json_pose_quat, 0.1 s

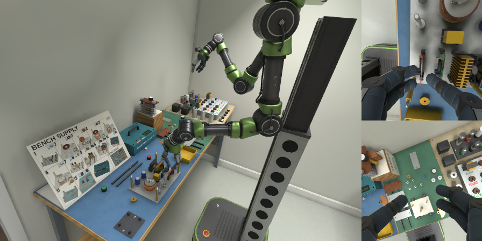R 534 -266 1243, 37 -4 -93, -26 -96 -6, 42, tips 0 -30 145, 12 29 147, -12 29 146. L 373 314 887, -5 0 -100, 100 -3 -5, 12, tips 0 15 146, 12 -14 147, -12 -14 147. Base. Camera 23 1028 1556, 37 -81 -46, -89 -45 9
{"right": {"position": [0.534, -0.266, 1.243], "rotation": [0.006, -0.973, 0.133, -0.190], "gripper": 0.042, "thumb": [0.000, -0.030, 0.145], "index": [0.012, 0.029, 0.147], "middle": [-0.012, 0.029, 0.146]}, "left": {"position": [0.373, 0.314, 0.887], "rotation": [0.017, -0.718, -0.696, 0.021], "gripper": 0.012, "thumb": [0.000, 0.015, 0.146], "index": [0.012, -0.014, 0.147], "middle": [-0.012, -0.014, 0.147]}, "base": [0.000, 0.000, 0.000]}

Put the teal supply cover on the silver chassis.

{"left": {"position": [0.373, 0.314, 0.897]}}
